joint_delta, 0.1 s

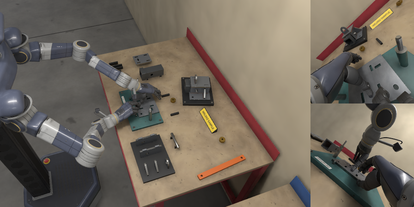R joints 36 65 -130 89 -51 -57 131, 570 -54 43, 70 25 -67, 63 22 75, 25, tips 14 26 125, 23 65 125, 6 66 125, -10 40 66, -22 39 59. L joints 3 71 -89 53 35 -56 66, 667 -13 35, 9 0 -100, -100 0 -9, 96, tips 15 14 120, 21 -107 123, 4 -108 124, -13 -108 121, -27 -103 103. Torso joints 581. Base. Camera 367 -983 1197, 21 61 -76, 94 -33 0

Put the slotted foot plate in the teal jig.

R493504509483502514509499t501501499i500500500m500499500r500501499l500500500 L497501500489514506491500t500503499i500499500m500500500r500500500l499498499 B500500500
